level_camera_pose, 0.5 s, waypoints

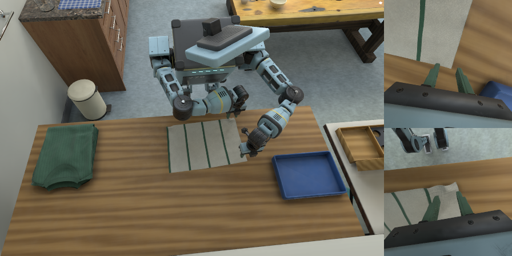R 245 1113 711, -3 100 0, 98 3 22, 40. L 300 1113 464, -3 100 1, 98 3 19, 40. Base. Camera 1172, 1 87 49, 100 -1 0
R561778428497600500598503522040 L575778366497600501598503519040 B500500500

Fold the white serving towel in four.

R564779428497600500598503517043 L575779365497600500599502516040
